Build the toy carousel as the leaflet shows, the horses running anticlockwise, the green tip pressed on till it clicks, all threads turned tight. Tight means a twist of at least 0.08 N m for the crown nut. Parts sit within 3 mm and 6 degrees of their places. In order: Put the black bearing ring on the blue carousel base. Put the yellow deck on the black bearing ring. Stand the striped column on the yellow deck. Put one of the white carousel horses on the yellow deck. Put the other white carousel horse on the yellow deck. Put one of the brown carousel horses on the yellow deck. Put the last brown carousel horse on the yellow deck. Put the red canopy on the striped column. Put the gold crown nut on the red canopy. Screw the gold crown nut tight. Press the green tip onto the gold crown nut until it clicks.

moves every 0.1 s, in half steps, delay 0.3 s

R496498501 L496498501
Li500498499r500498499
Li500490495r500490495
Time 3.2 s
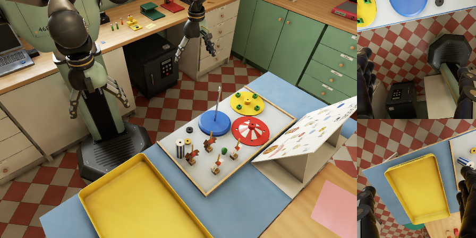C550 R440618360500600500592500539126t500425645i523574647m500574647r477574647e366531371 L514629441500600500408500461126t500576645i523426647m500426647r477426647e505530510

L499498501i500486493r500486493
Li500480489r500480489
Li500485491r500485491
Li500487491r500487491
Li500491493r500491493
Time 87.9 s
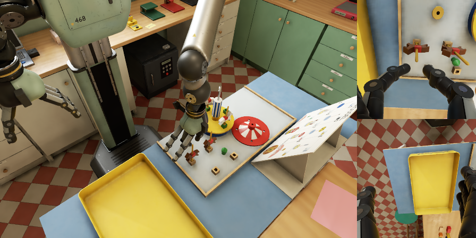C550 R414606335500600500579500562126t500425645i523574647m500574647r477574647e342524345 L510663360500600500579500561018t500519645i523397629m500483647r477400631e526560426

L499534504
L500518503
hold
L500498503
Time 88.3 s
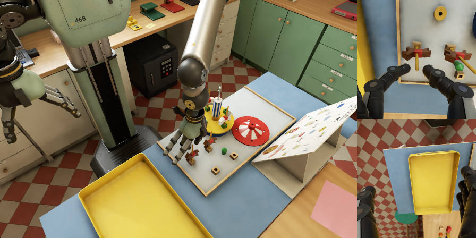C550 R414606335500600500579500562126t500425645i523574647m500574647r477574647e342524345 L510671361500600500579500561018t500519645i523397629m500483647r477400631e525565425

hold
L500500503
L501506504
L503512503
L503510503
hold
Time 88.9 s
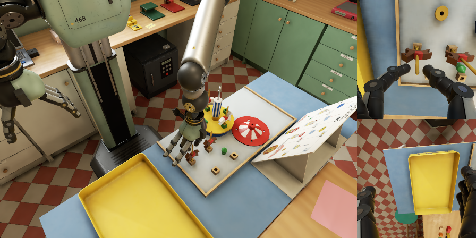C550 R414606335500600500579500562126t500425645i523574647m500574647r477574647e342524345 L510672361500600500579500561018t500519645i523397629m500483647r477400631e525566425

hold
Lt500498500m500503500r500498498
Lt500494500m500506500
hold
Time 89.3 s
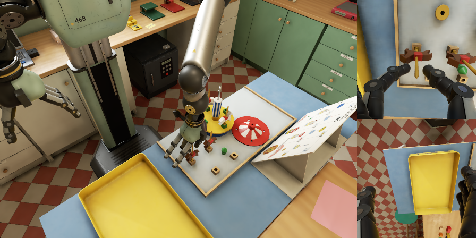C550 R414606335500600500579500562126t500425645i523574647m500574647r477574647e342524345 L510674361500600500579500561018t500519645i523397629m500483647r477400631e525567425

Lt500494500m500506500
Lt500494500m500506500
Lt500494500m500506500
L500496503t500497500m500503500
L500488503t500497498i500502501m500507497r500498498
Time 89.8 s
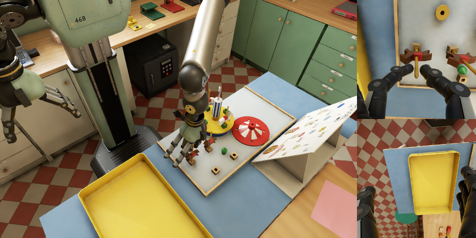C550 R414606335500600500579500562126t500425645i523574647m500574647r477574647e342524345 L510674361500600500579500561006t500513645i523397629m500489647r477400632e525567425

L500478503t500496497i500506505m500509495r500501501
L500470503t500494497i500506505m500511495r500503502
L500468503i500505504m500509497r500503503
L499472504i500506504r500503502
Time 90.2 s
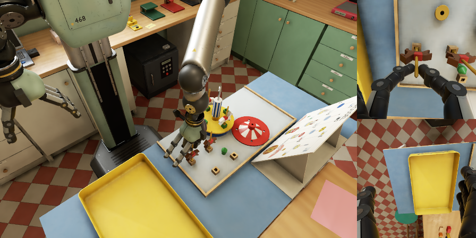C550 R414606335500600500579500562126t500425645i523574647m500574647r477574647e342524345 L510672361500600500579500561002t500511645i523399630m500491648r477401632e525566425

L500476503t500494498i500506504r500505504
L500486503
Li500504503m500509496
Li500504503r500500499
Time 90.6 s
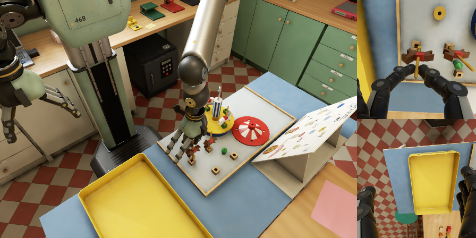C550 R414606335500600500579500562126t500425645i523574647m500574647r477574647e342524345 L510666361500600500579500561001t500511645i523406635m500492648r477405635e526562426

hold
L500496506500496500500i500503502r500499499
L499488510500486500500r500505503
L500478520497474500500
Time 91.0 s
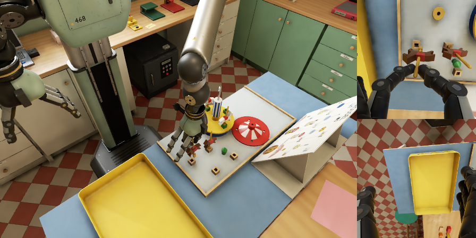C550 R414606335500600500579500562126t500425645i523574647m500574647r477574647e342524345 L510665361500600500579500561001t500511645i523411639m500492648r477408638e526562426

L503462537496462499500
L504448552496450499500e535476544
L509440569496440499500e541454561
L516442582496432499500e540442572
